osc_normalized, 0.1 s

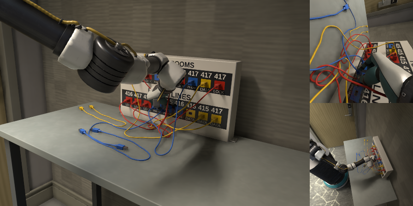R 496 -614 937, 52 -38 -76, 59 81 0, 2, tips 12 34 124, 16 57 126, 6 45 63, -10 43 56, -22 42 51. Base. Camera -469 -548 1219, 97 -3 -26, -3 -100 3

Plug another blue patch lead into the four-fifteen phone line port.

[0.000, 0.000, 0.000, 0.000, 0.000, 0.000, 1.00, -0.004, -0.017, 0.007, -0.004, 0.018, 0.012, 0.000, 0.000, 0.000, 0.000, 0.000, 0.000, 0.000, 0.000, 0.000, 0.002, -0.001, 0.001]
